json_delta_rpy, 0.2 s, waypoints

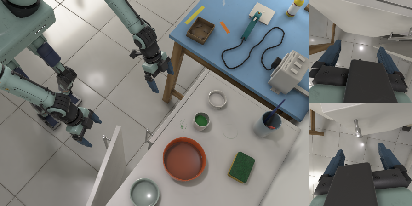R 513 -116 761, 37 13 -92, 34 -94 0, 88. L 604 209 814, 45 0 -89, 1 -100 0, 94. Camera 856 -294 1851, -19 36 -91, 80 60 6

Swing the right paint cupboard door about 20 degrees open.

{"right": {"position": {"x": -25.6, "y": -9.2, "z": 36.0}, "rotation": {"roll": -1.3, "pitch": 4.3, "yaw": -0.1}, "grip": 1.00}, "left": {"position": {"x": -0.9, "y": 0.6, "z": 0.3}, "rotation": {"roll": 0.1, "pitch": 0.0, "yaw": 0.0}}}
